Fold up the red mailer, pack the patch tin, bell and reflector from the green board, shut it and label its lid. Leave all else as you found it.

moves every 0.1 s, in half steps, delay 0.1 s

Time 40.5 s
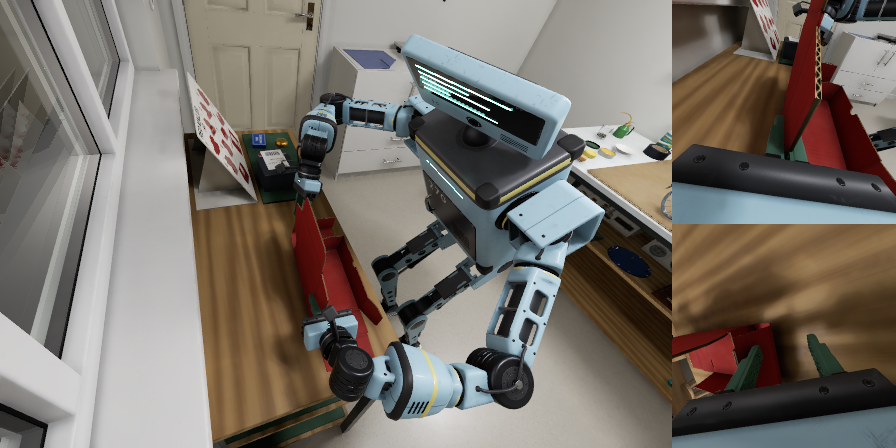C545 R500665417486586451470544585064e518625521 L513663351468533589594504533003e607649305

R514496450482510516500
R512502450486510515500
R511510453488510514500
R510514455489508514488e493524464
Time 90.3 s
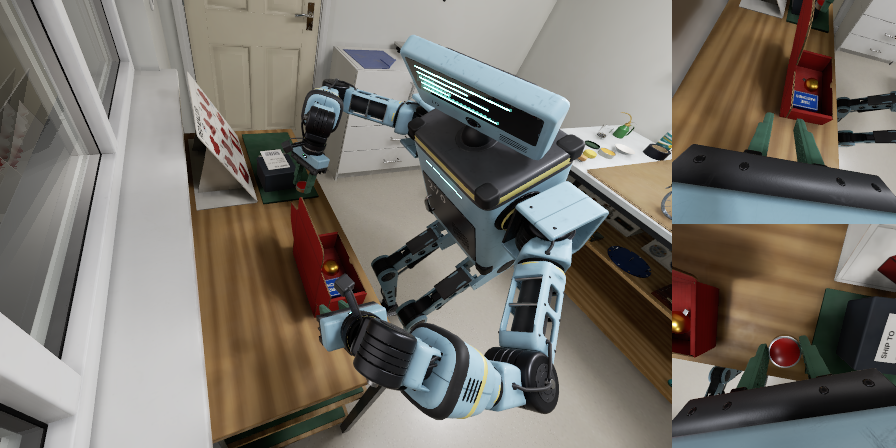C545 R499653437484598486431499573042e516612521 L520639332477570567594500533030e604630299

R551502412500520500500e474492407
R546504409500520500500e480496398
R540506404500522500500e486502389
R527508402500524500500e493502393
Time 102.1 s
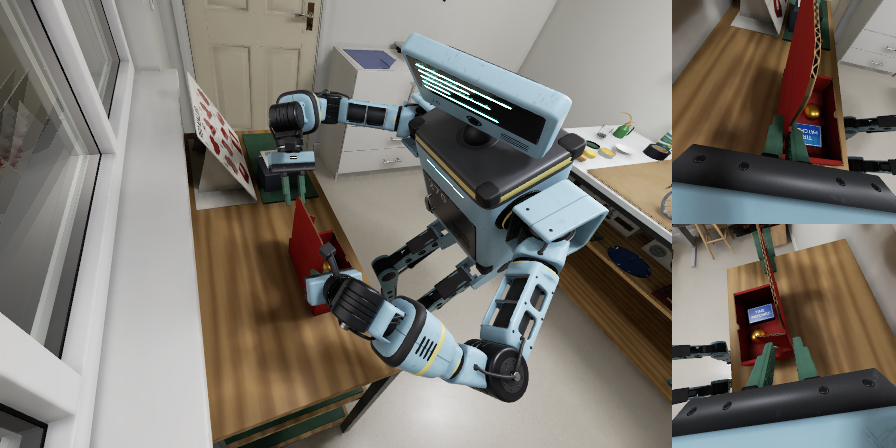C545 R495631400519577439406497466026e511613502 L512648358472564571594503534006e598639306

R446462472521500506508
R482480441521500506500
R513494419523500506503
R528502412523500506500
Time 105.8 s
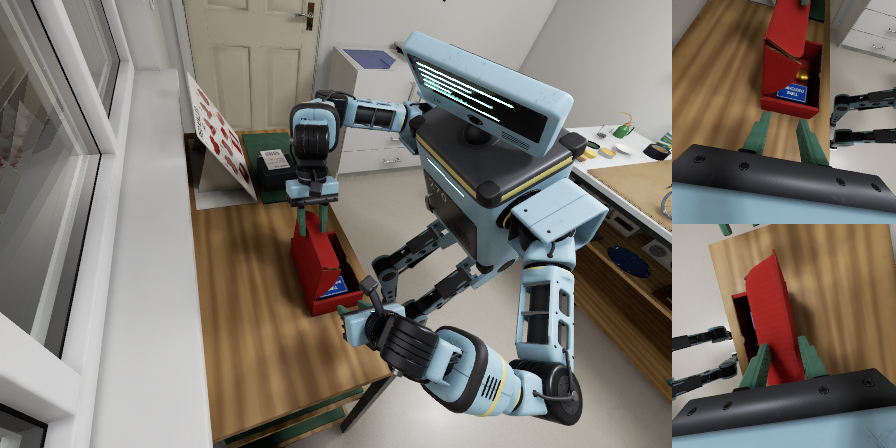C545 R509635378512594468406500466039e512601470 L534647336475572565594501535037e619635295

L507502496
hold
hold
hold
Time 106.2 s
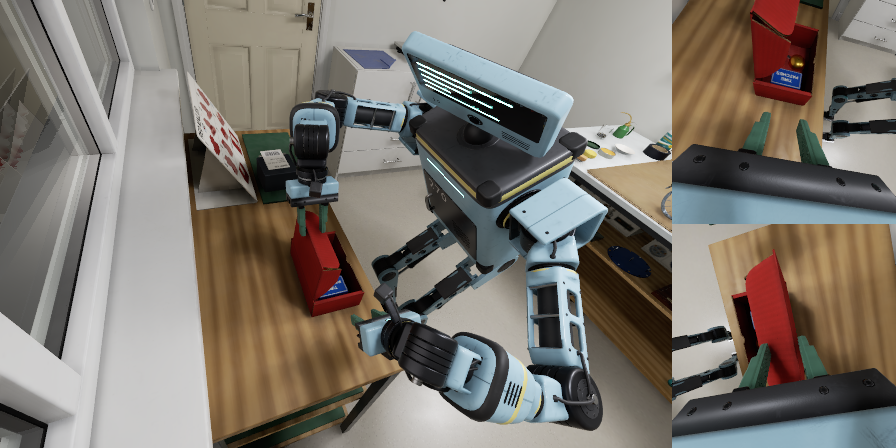C545 R509635378512594468406500466039e512601470 L539648333477574563594500535037e624634294

R512516507
R527526515500500500503
R530532516
R527534515500500500504
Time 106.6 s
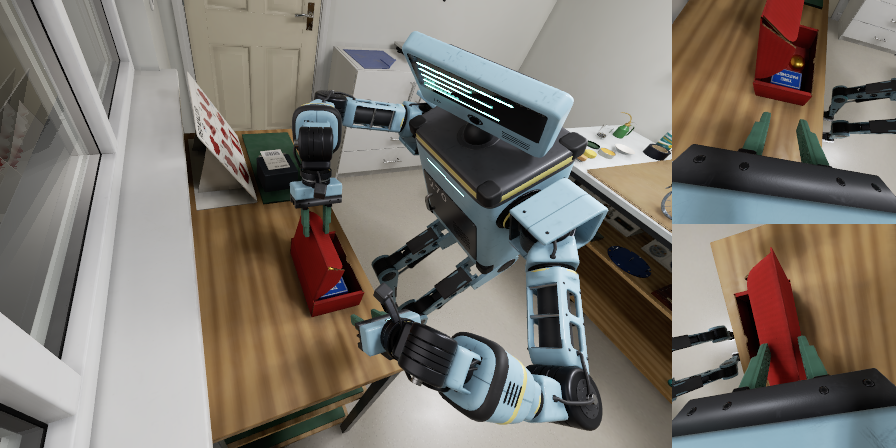C545 R512637379512594468406500466042e511602473 L539648333477574563594500535037e624634294

R527536513
R524536511501500502504
R522540510
R519540509500500500507
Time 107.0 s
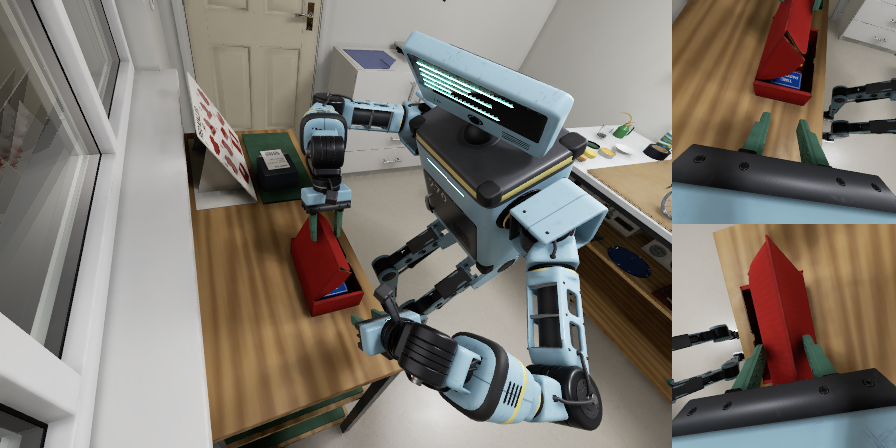C545 R518644382511594468406499466052e510606476 L539648333477574563594500535037e624634294

R514542506e498516507
R512540505501500498508e498514507 Le499494496
R507542504502500499500
R505540503499500502500
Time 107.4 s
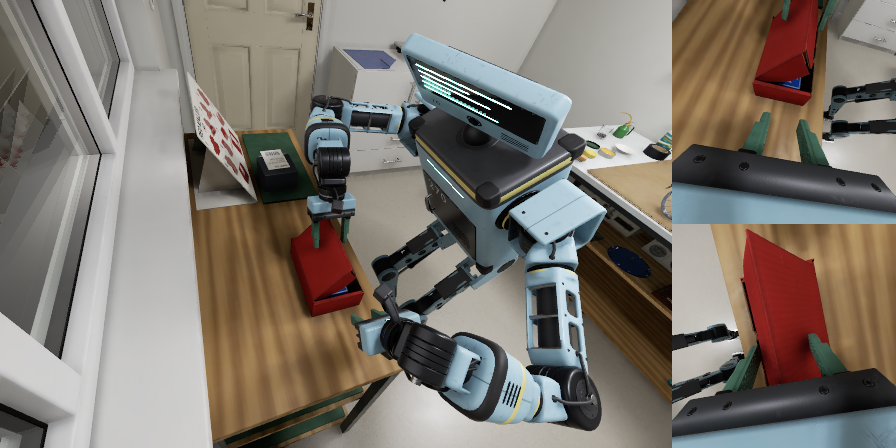C545 R522651383511594467406499466068e510609478 L539648333477574563594500534037e624633293

R509538503497500509500
R512536505495500512500
R514538506501500502500
R514536506505500490507
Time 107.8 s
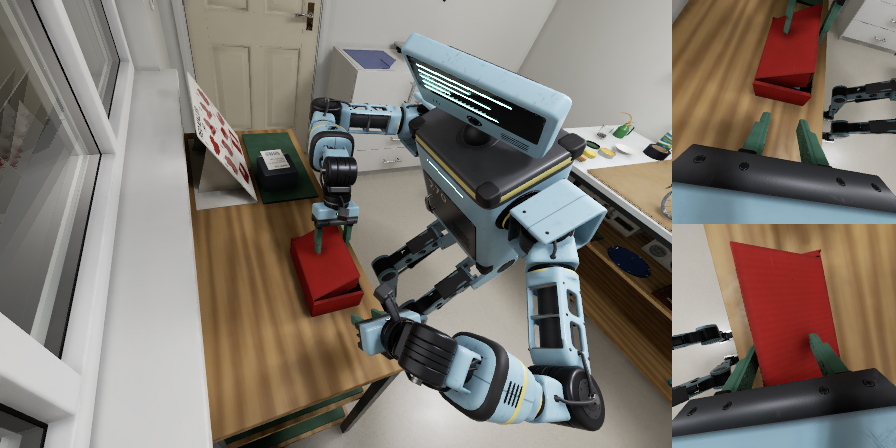C545 R524658384504593465406491466068e510612480 L539648333477574563594500534037e624633293

R515534508510500476500
R514526506511500467500
R509514503508500477500
R507506502503498491500
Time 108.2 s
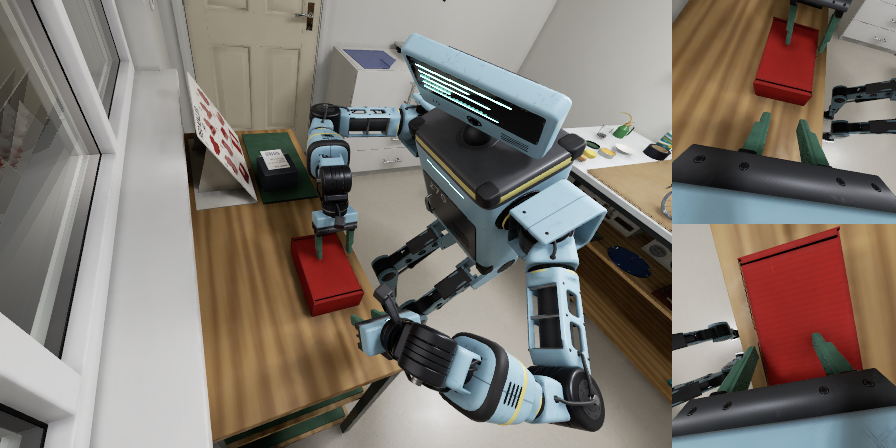C545 R526663385517594470406506466075e510617479 L539648333477574563594500535037e624633293

hold
hold
hold
hold
R505480503 L522486518502500499500
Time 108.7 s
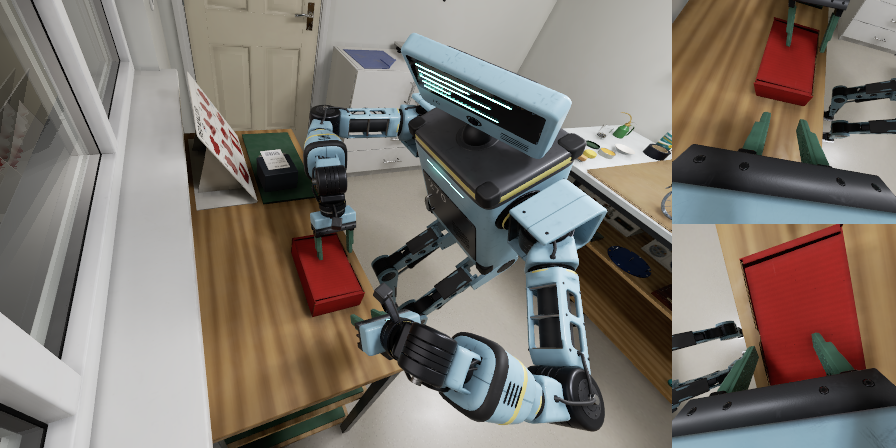C545 R527663385519594470406508466075e510617479 L539648333477574563594500535037e624633293

R505452503503500495497e498470499 L543474537504502501500
R511432503 L553468543505502503500
R525432507500500500493 L553468543507500502500
R541436513 L551470543507500502500
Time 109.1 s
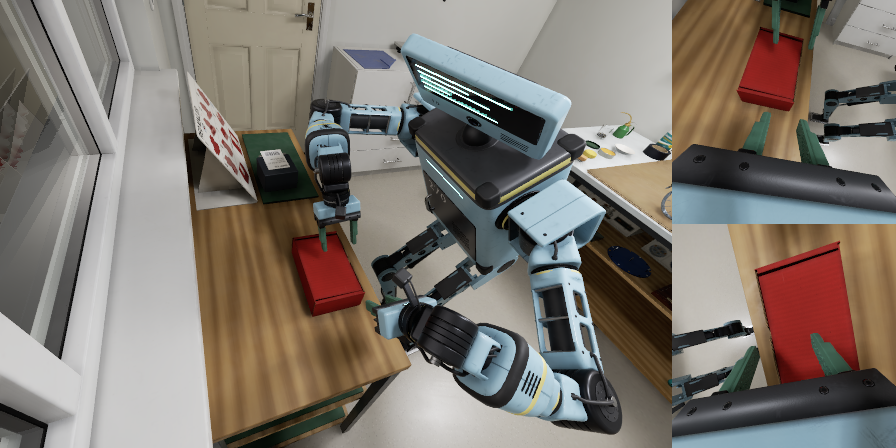C545 R529652386521594471407510466066e510612478 L548642340476572565594500534037e630632292

R552440520499500498493 L546472541
R559442522 L528482525504502501500
R556448521e502462501 L509494508
R534470511 L500500500
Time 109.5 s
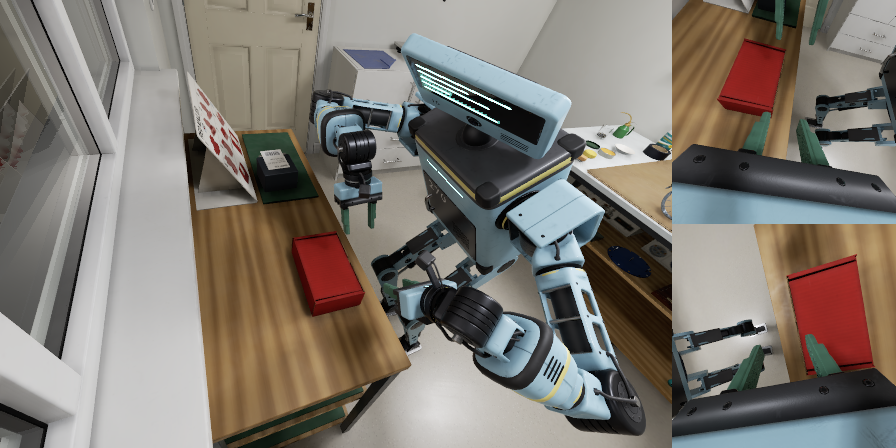C545 R542638391521593471407510466058e510603480 L556638347476569568594500534037e637629290

R511490503 L499500498500500500500
hold
hold
hold
B499497502
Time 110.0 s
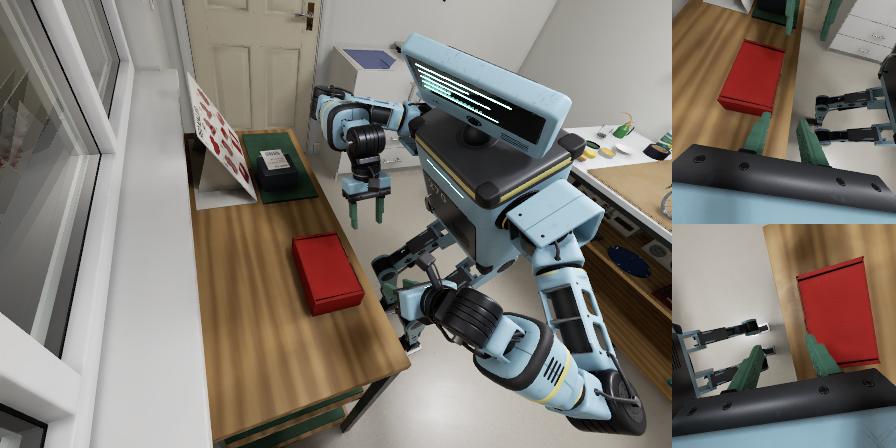C545 R544637391521593471407511466058e510602480 L556638347476569568594500534037e638629290

B497491506
R499500502 B496484510
B494478513
B493474516
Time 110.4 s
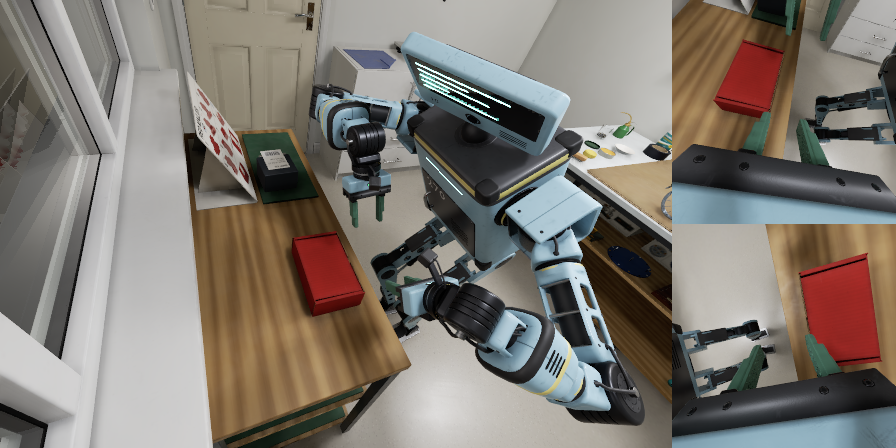C545 R544637395522593472408511463058e508602483 L557638351474569567593500536037e641629297

L501500502 B492471518
B491468520
B490466521
B491466521
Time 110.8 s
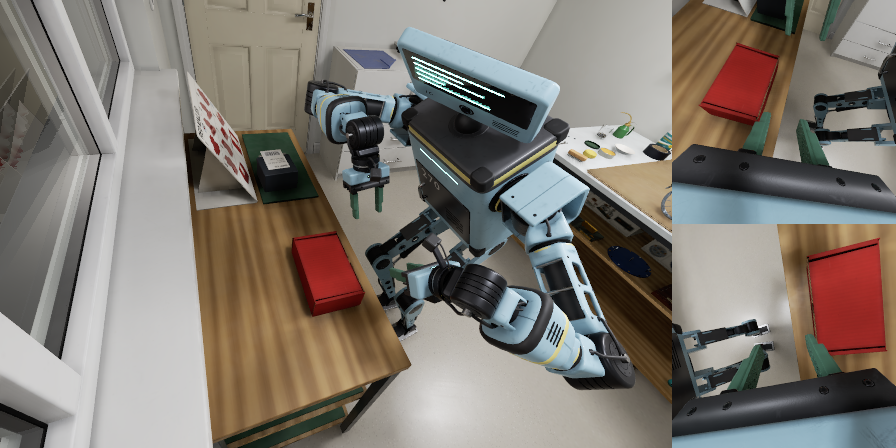C545 R545637404524593473410511458058e504602490 L561638361470569566591500542037e648629312

B491468520
B492470518
B493474516
B494478514
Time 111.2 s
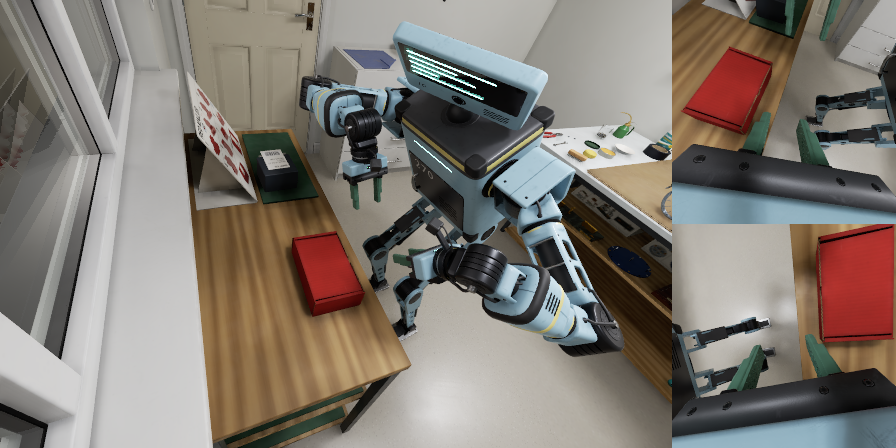C545 R545637413525593474413511453058e499602496 L564637371466569564588500547037e653629327

B495483511
B497489507
hold
hold
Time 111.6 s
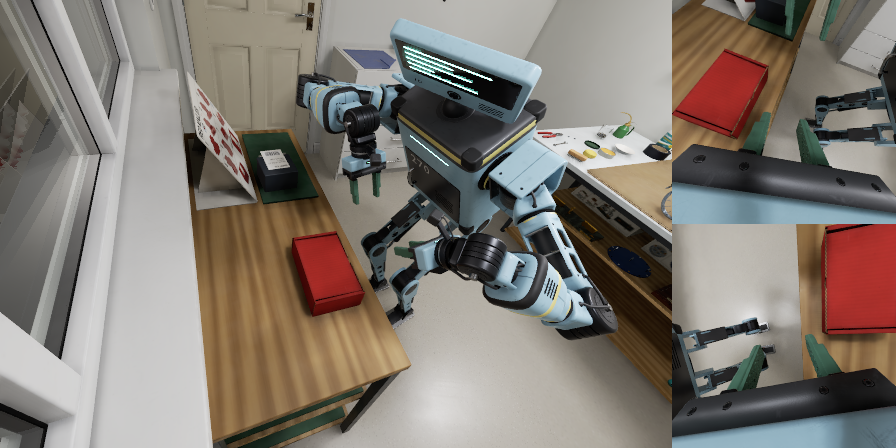C545 R545637417526593475414511450058e497602498 L565637375465569563587500549037e655629333

hold
hold
hold
hold
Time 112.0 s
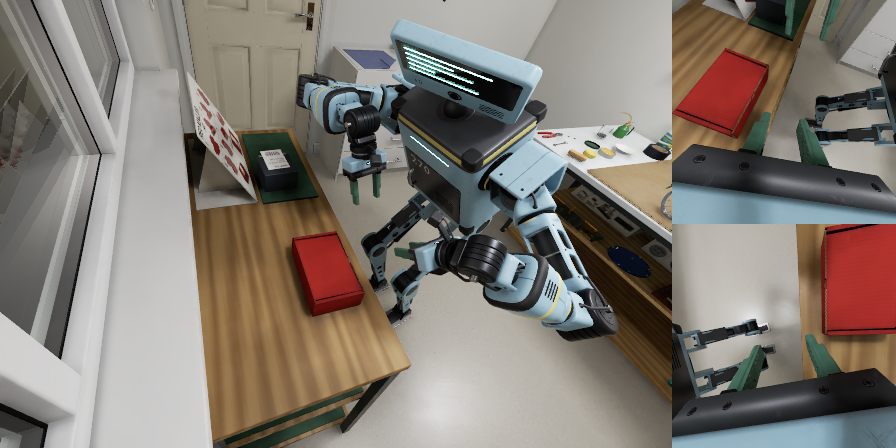C545 R545637416526593475414511451058e498602498 L565638375465569563587500549037e655629332

hold
R473502527495486506500 L463512475500504500500
R445506554491474511500 L429524452500510500500
R434508564487470512500 L416530448500512500500
